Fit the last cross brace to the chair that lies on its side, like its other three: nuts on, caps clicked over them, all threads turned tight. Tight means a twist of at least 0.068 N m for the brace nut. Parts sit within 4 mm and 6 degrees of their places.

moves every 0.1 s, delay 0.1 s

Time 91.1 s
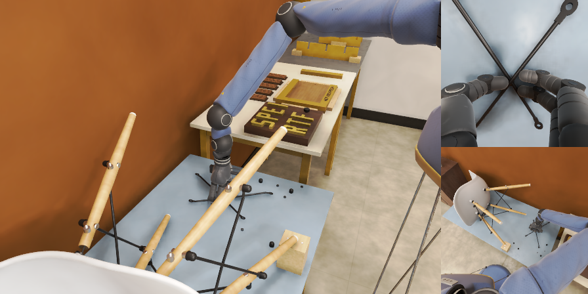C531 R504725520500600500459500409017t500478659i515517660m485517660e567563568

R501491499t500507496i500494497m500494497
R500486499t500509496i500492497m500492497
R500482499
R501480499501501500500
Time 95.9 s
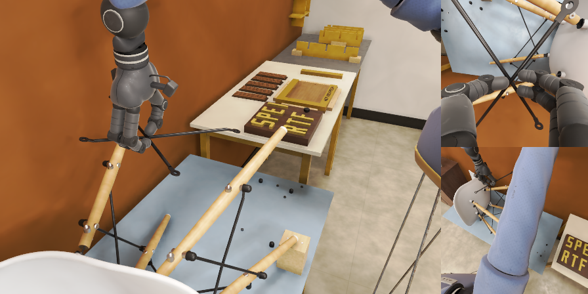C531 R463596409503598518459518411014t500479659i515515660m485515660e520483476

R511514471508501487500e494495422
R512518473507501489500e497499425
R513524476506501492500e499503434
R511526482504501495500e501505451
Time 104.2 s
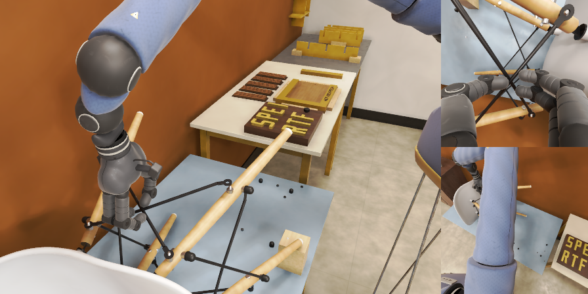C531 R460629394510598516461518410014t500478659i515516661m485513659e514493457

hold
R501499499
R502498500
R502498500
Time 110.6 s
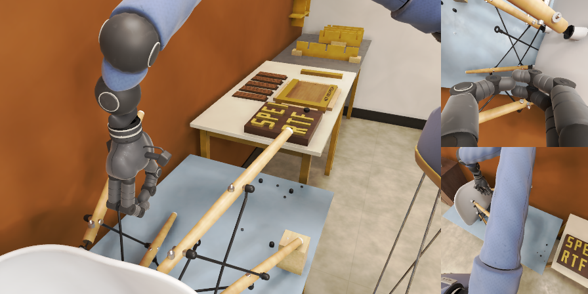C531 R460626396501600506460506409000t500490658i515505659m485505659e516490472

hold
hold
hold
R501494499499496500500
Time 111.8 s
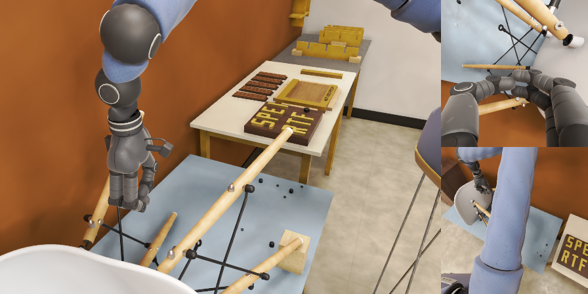C531 R460623396501600505471505404000t500490658i515505659m485505659e517489474

Rt500494506i500507506m500507506
Rt500476517i500530519m500530519
Rt500443523i500558523m500553524
Rt500429512i500570512m500567512
Rt500445500i500549501m500554500
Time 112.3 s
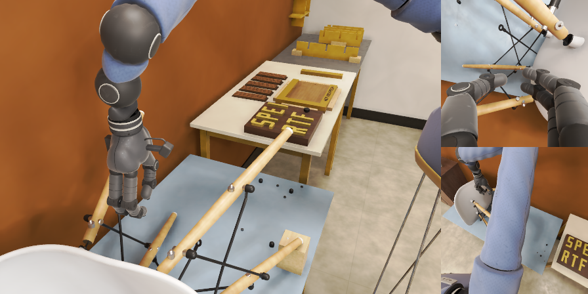C531 R460623396501600505471505404074t500450681i515547683m485545683e517489474

Rt500472495i500525496m500532495
Rt500490497i500514496m500516496
Rt500496499
Rt500502499i500501498m500500499
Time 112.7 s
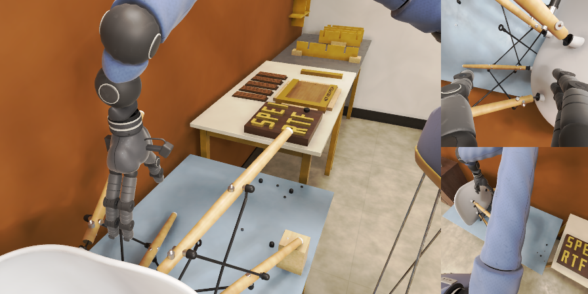C531 R460623396501600505471505404152t500409677i515587679m485589679e517489474

R502497499500496500500t500511500i500490500m500489500
R502495500499490499500t500512500i500489500
R502494500499487499500t500512499i500489499m500490499
R502494501499487499500t500508499i500490499m500490499
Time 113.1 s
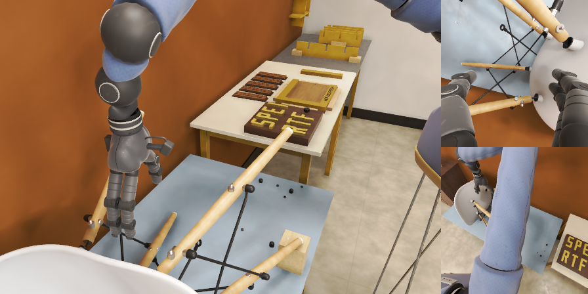C531 R460622396501600504480504402137t500420677i515578679m485579679e517488474

R502495501499487499500t500506500i500489500m500490500
R502495501498487499500t500505500i500488500m500488500e500502504
R502496501498486499500t500506500i500488500m500488500e497510508
R503497501499486499500t500507500i500488500m500489500e497510507
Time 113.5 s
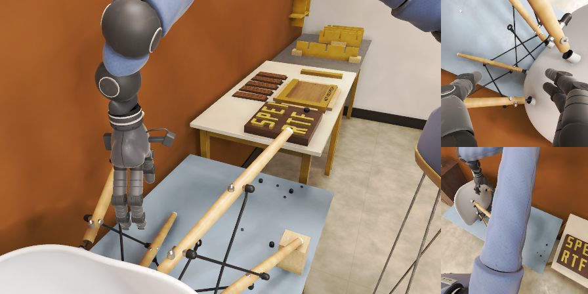C531 R461620397502600502499502400114t500428677i515564678m485566678e518488477

R503498502499487499500t500508500i500488500m500488500
R503498501499487499500t500509500i500488500m500488500
R503498501499487499500t500509500i500488500m500488500
R504499501499487499500t500509500i500488500m500488500
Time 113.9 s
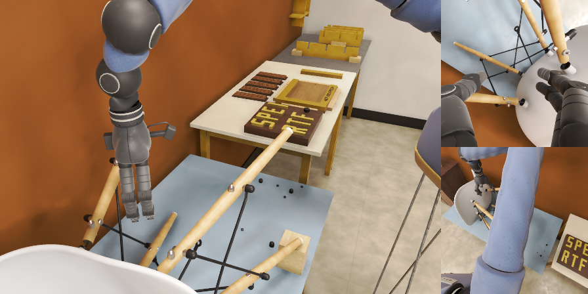C531 R462620398503600501520500402090t500438677i515549678m485551678e518488478

R504500502499487499500t500509500i500488500m500488500
R503501502499487499500t500509500i500488500m500488500
R503501502499487499500t500511500i500488500m500488500
R503501501499487499500t500512500i500489500m500488500e496511505
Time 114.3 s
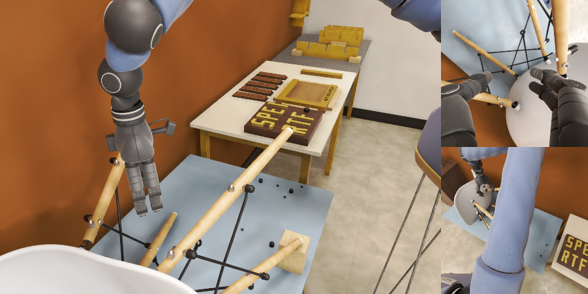C531 R463621399505600500538498407064t500449677i515535678m485537678e519487479

R503503501499487499500t500512500i500495500m500495500
R502505502499487498500t500512500i500496500m500495500
R501507501499489498500t500512500m500497500
R501509499499492498500t500501500m500498500
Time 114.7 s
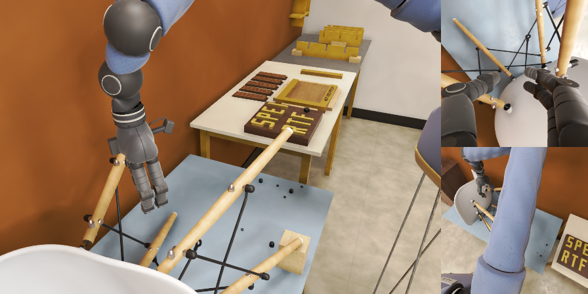C531 R463623400507600500555496416041t500465677i515527678m485528678e518490480

R500510498500496497500t500504499i500495499m500494499
R499510497500499497500t500505500i500499500m500499500
R499510497500502497500t500507499i500497499m500496499
R499510497500503497500t500501500i500502500m500501500
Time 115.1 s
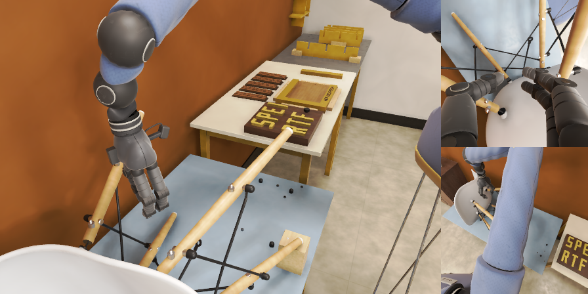C531 R463627399511599500559493419031t500471676i515524678m485524678e516494478

R499510497501503497500t500501500
R499510496501503497500
R499510496500503497500
R499511497500502497500
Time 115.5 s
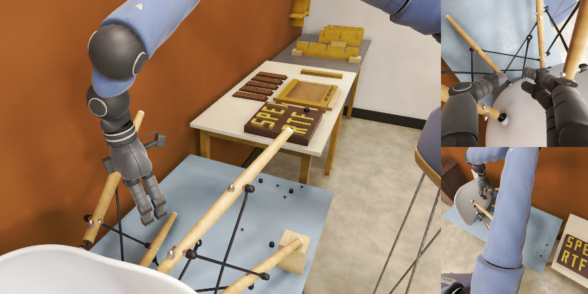C531 R462632398516599500554491417030t500473676i515525678m485525678e513498474

R499510498500501498500
R500510498500500498500e494517494
R500510498500500497500e493521495
R501510497501500497500e493523494
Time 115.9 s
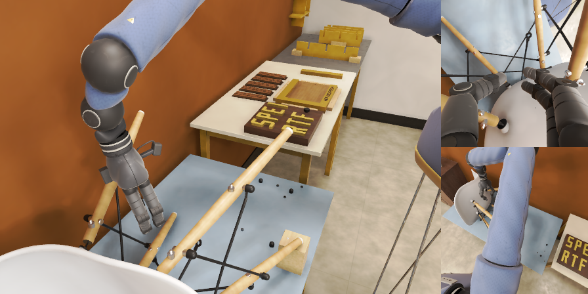C531 R461637398520598499553488416030t500473676i515525678m485525678e511504473

R500510497501501497500
R501511497500501497500
R500510497500501498500
R501510497500500498500
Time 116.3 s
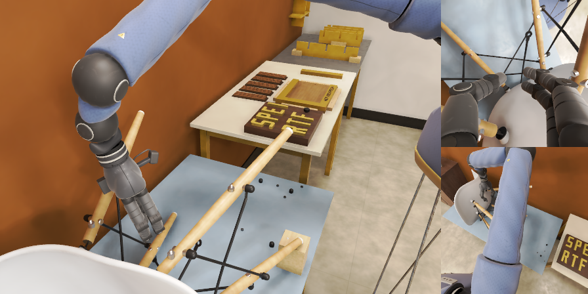C531 R461642397525597499552486415030t500473676i515525678m485525678e509510470

R501510497500501497500
R500510497501501497500
R501511497501501498500
R502510496500500498500
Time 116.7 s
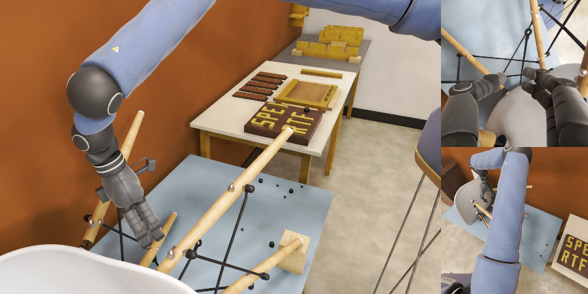C531 R461647396529596500550485415030t500473676i515525678m485525678e508515466

R502510497500500498500
R501510497500500498500
R502510497501500498500
R503510497501500498500
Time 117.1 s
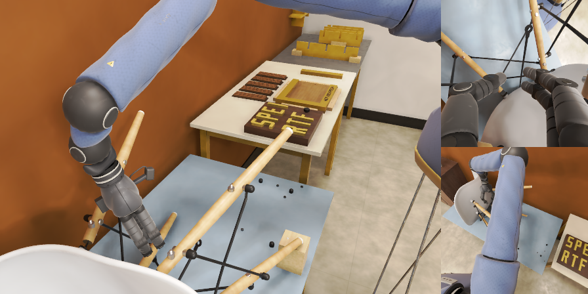C531 R461652395532595499549483415030t500473676i515525678m485525678e507519463

R504509496500500498500
R505510496500500498500
R504510497500500498500
R504509497501500498500
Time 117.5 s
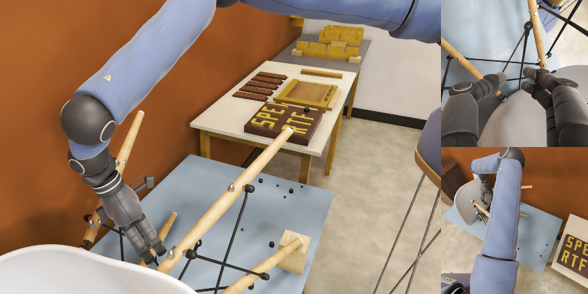C531 R462656394535594500549482415030t500473676i515525678m485525678e506523460

R504505498
R503501498
hold
hold
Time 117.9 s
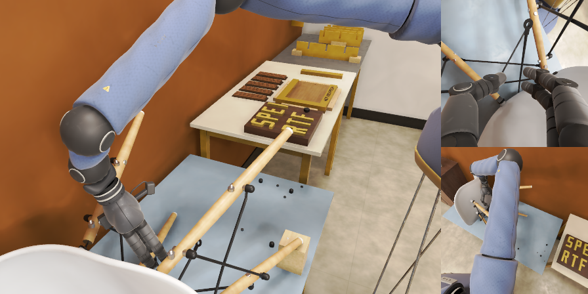C531 R463659393536593501549482415030t500473676i515525678m485525678e506524459

R504497504498505500500
R508495508495510500500e502506536
R510494513494515500500e505506555
R512493514493517500500
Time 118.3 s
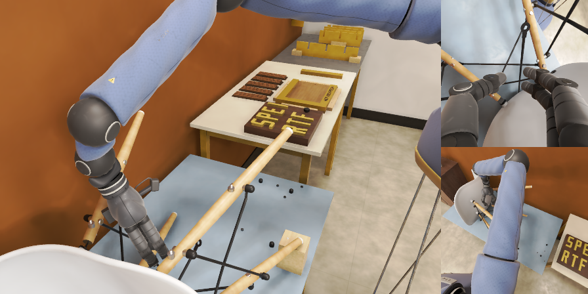C531 R465657396536593491538477410030t500473676i515525678m485525678e507525473

R512493514492517500500
R512493513492517500500
R512493512492517500500
R513493511493517500500
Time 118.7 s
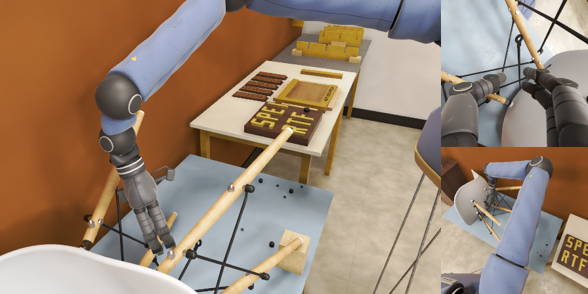C531 R470655401531591473515468407030t500473676i515526678m485525678e513531500

R513494512493517499500
R513494511492517499500
R513495511492517500500
R514496510492517500500e527518549
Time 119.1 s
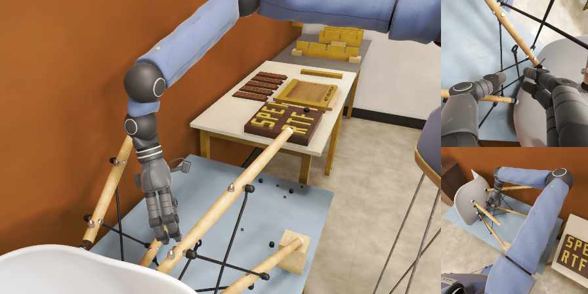C531 R475653406522588458492458409030t500473676i515526678m485525678e523539522

R515496509492518500500e529518548
R515497507492517500500
R516498506492517500500
R516499505492517500500
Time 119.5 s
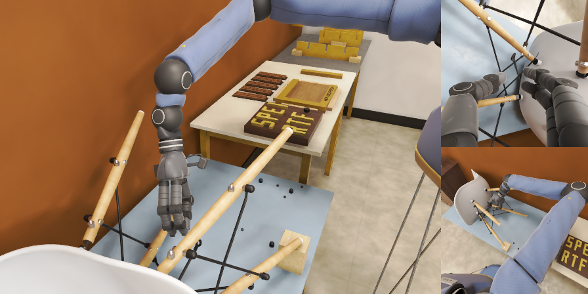C531 R480652409509583444470449419030t500473676i515526678m485525678e535546541

R517500503492517500500
R517501501492517500500
R519502500492517500500
R519503498492516500500
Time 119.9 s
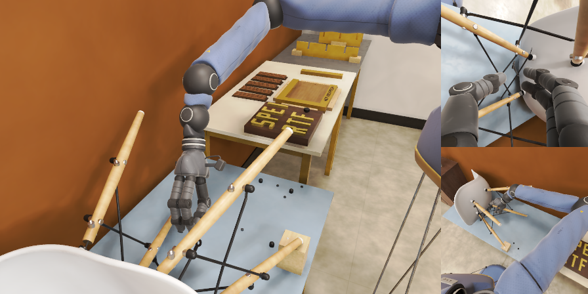C531 R487653410494576435452441435030t500473676i515526678m485525678e548554554

R518504498493515500500e526516522
R515503498494513501500
R509500498496508501500
R505500498
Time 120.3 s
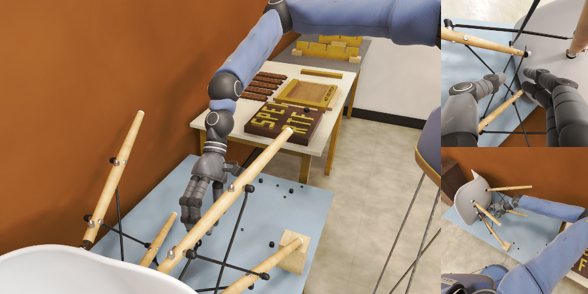C531 R492654410482571432442436449030t500473676i515526678m485525678e556560560

R501499499499500500500
hold
hold
R500500496
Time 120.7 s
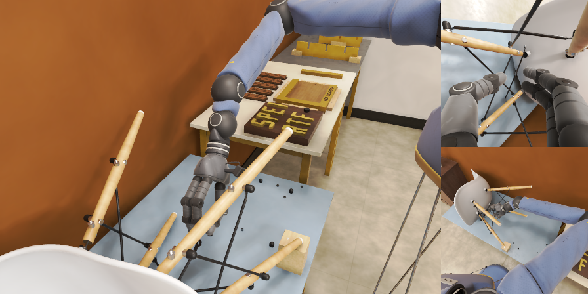C531 R492654410482570431442436450030t500473676i515526678m485525678e557560561

R499502494
R498504491
R497505491
R498506491
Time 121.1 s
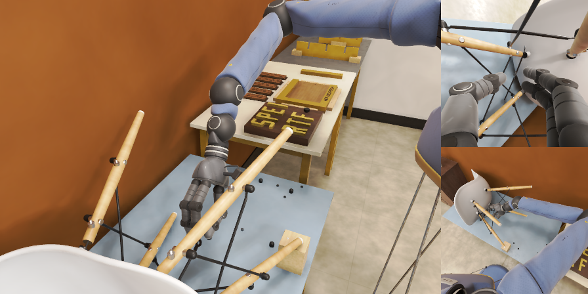C531 R491656407482570431442436450030t500473676i515526678m485525678e554562558

R499505492
R500504493
R500502495
hold
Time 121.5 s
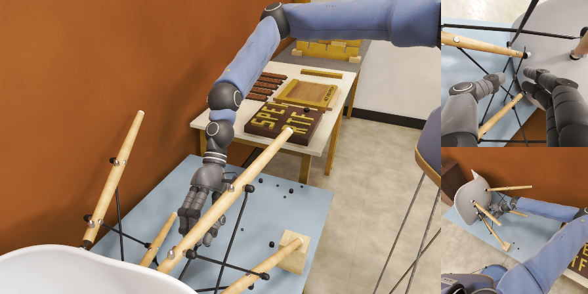C531 R490658404482570431442436450030t500473676i515526678m485525678e552563556

hold
R501499499t500503500i500497500m500497500
Rt500504500i500496500m500496500
Rt500504500i500496500m500496500
Rt500504500i500496500m500496500
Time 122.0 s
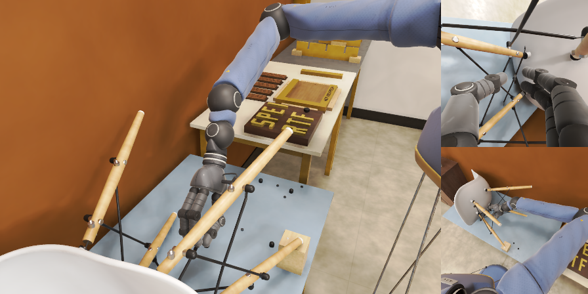C531 R490659404482570431442436450023t500476676i515522678m485522678e552564556

Rt500504500i500496500m500496500
Rt500504500i500496500m500496500
Rt500504500i500496500m500496500
Rt500504500i500496500m500496500
Rt500504500i500496500m500496500
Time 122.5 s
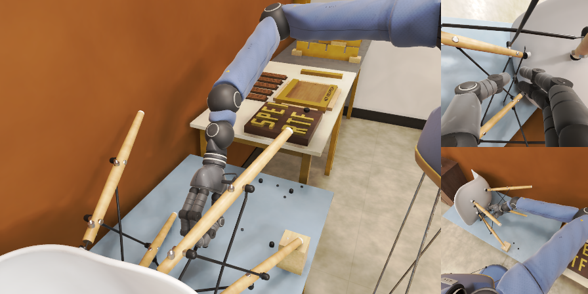C531 R490659404482570431442436450012t500482676i515517678m485516678e552564556

Rt500504500i500496500m500496500
Rt500504500i500496500m500496500
Rt500504500i500496500m500495500
Rt500504500i500496500m500495500
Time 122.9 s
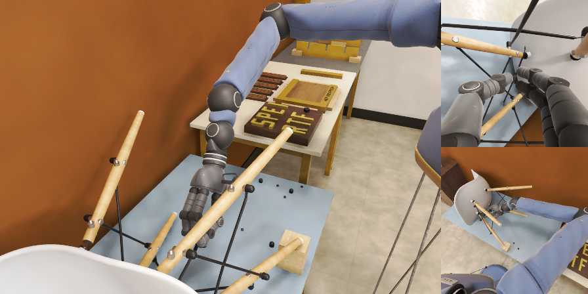C531 R490659404482570431442436450003t500487676i515512678m485512678e552564556

Rt500504500i500496500m500499500
Rt500499500i500501500m500499500
Rt500509495i500494497m500491496
Rt500519490i500486493m500483492
Rt500526486i500481491m500478489
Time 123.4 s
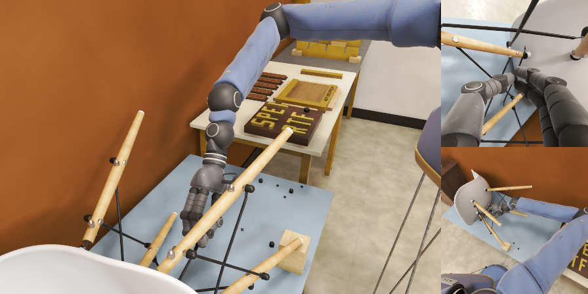C531 R490659404482570431442436450000t500490675i515508677m485509678e552564556

Ri500484492m500478489
Ri500493497m500475487
Rt500515492i500493498m500485493
Rt500517489i500491496m500483491
hold
Rt500518489m500482491
hold
Rt500517490
Rt500508494i500499499m500491495
Rt500491501i500514504m500507500
Rt500478504i500522506m500518502
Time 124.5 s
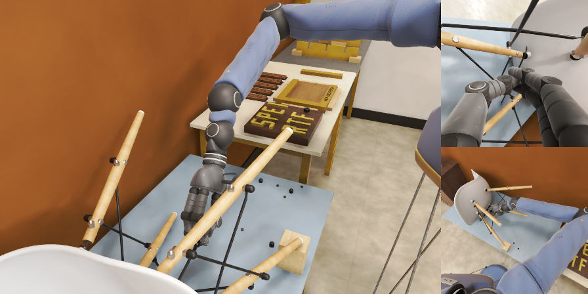C531 R490659404482570431442436450000t500498672i515498672m485505676e552564556

Rt500477504i500523506m500518502
Ri500525507m500513502
Rt500481505i500527508
Ri500518505
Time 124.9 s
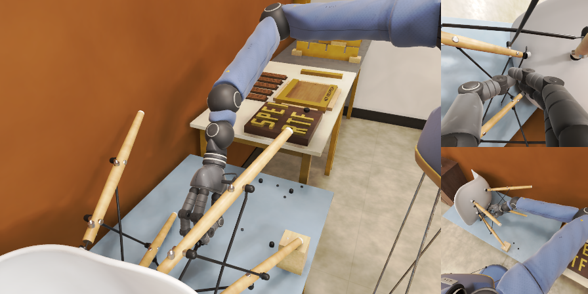C531 R490659404482570431442436450015t500480675i515513675m485522678e552564556

Rt500498501i500510503
Rm500499500
Ri500502501
Rt500501500
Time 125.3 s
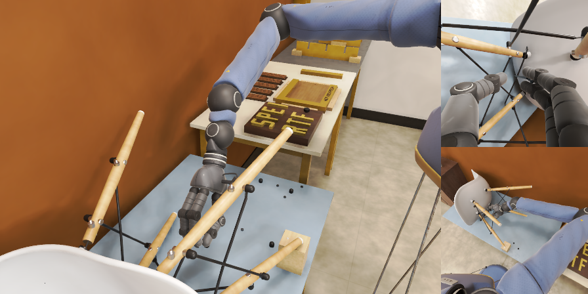C531 R490659404482570431442436450026t500475676i515525679m485522678e552564556

Ri500499500
Ri500498499
R503500501i500498499
R505501503t500501500i500497499
R506502505
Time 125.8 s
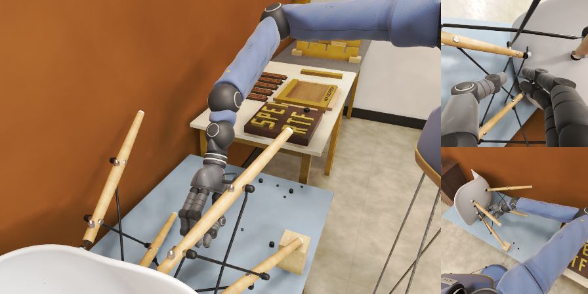C531 R491659405482570431442436450024t500476676i515523678m485521678e553564557

R507502506i500499500
R507501508
R508500509e508497507
R508499509
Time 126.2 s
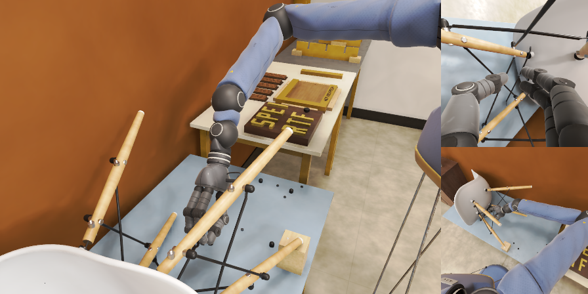C531 R494660408482570431442436450022t500477676i515522678m485521678e556563559

R507498509
R505496511
R503494512
R501493513
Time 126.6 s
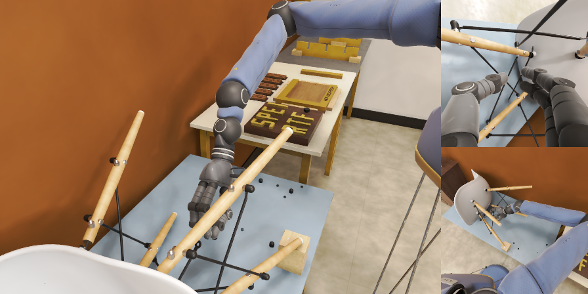C531 R495659413482570431442436450022t500477676i515522678m485521678e560562563

R499492512
R499494506
R499497502
hold
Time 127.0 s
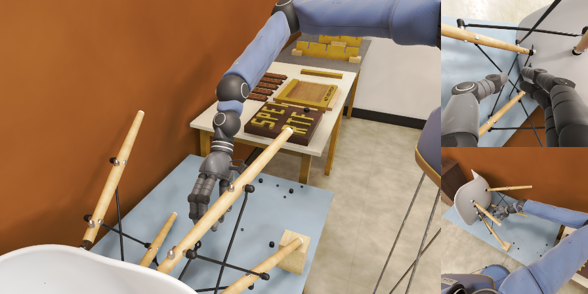C531 R495657417482570431442436450022t500477676i515522678m485521678e562561565

hold
R496497497501496499500
R490496494503491499500
R484496492504487498500e472489479
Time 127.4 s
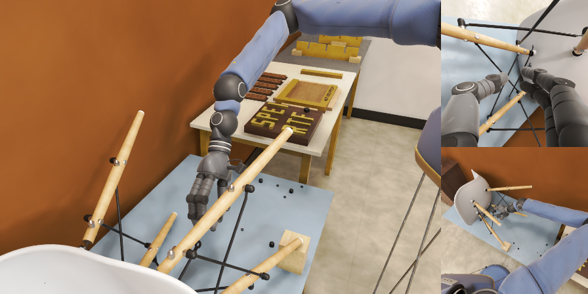C531 R493657416487571431445437446022t500477676i515522678m485521678e559560563

R482497491504485497500e467486474
R481496490504484497500e465487470
R482496490505484497500
R484497490505484497500
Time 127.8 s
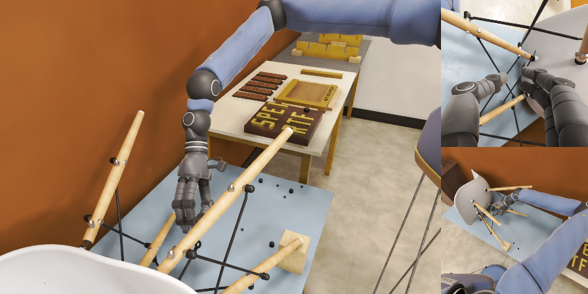C531 R485656412505575434456442431022t500477676i515522678m485521678e545554551

R486499489506485498500
R487501487506485498500
R488502486506484498500
R489503486506484498500
